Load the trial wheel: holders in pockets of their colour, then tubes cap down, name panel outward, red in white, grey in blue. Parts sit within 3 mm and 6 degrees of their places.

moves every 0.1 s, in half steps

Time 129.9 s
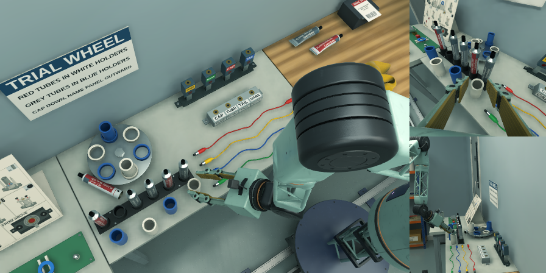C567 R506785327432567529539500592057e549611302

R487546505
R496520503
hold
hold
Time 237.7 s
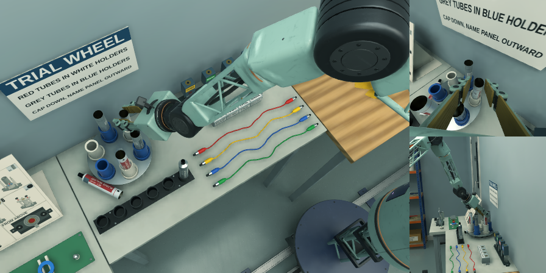C567 R445759377436569533546500589044e559600334

hold
hold
hold
hold
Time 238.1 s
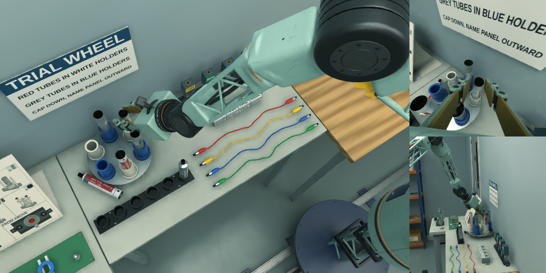C567 R445759377436569533546500589044e559600334

hold
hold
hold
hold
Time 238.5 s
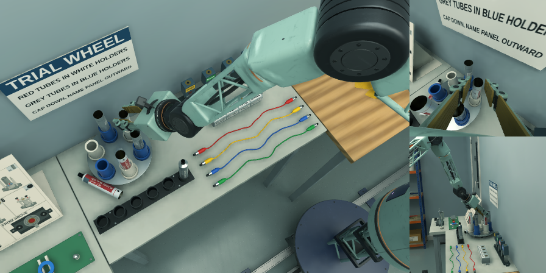C567 R445759377436569533546500589044e559600334

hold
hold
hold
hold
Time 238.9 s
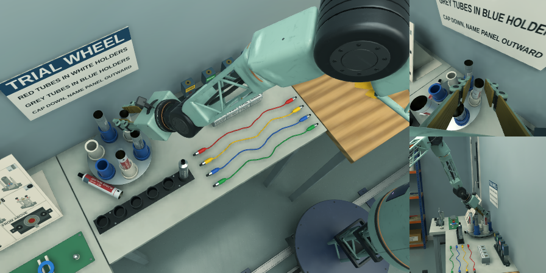C567 R445759377436569533546500589044e559600334

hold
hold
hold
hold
